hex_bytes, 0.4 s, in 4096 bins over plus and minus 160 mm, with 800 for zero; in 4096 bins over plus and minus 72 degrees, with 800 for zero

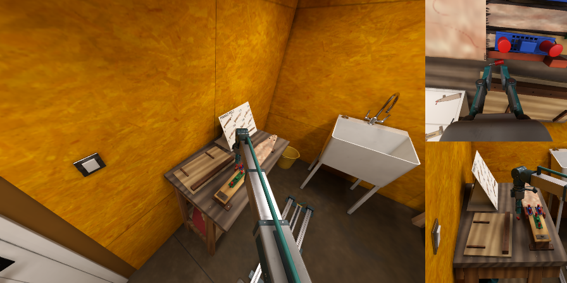R 179 729 712, 1 100 0, -56 0 -83, 18. Base. Camera 788, 0 62 79, 100 0 0

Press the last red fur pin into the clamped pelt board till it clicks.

80180081B7FF8007D77F1800800800
